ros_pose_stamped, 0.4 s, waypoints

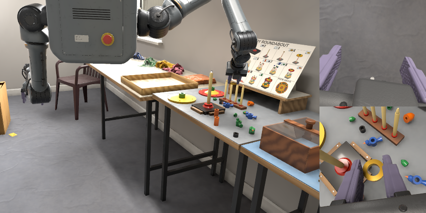R 164 -641 985, 67 -16 -72, -23 -97 0, 31. L 479 454 754, 21 11 -97, 1 -99 -11, 94. Base. Camera -1173 -177 1300, 94 -7 -32, -6 -100 4
right_pose: {position: {x: 0.1641, y: -0.6408, z: 0.9852}, orientation: {x: 0.922, y: -0.109, z: 0.369, w: 0.042}}
right_gripper: {position: 0.0313}
left_pose: {position: {x: 0.4790, y: 0.4539, z: 0.7542}, orientation: {x: -0.993, y: 0.000, z: -0.107, w: 0.056}}
left_gripper: {position: 0.0940}
base: {forward: 0.0000, left: 0.0000, turn_left: 0.000}

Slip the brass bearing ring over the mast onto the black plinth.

right_pose: {position: {x: 0.2452, y: -0.5477, z: 1.0526}, orientation: {x: 0.903, y: 0.075, z: 0.421, w: -0.033}}
right_gripper: {position: 0.0000}
left_pose: {position: {x: 0.4790, y: 0.4538, z: 0.7543}, orientation: {x: -0.993, y: 0.000, z: -0.107, w: 0.056}}
base: {forward: -0.0001, left: -0.0003, turn_left: 0.000}
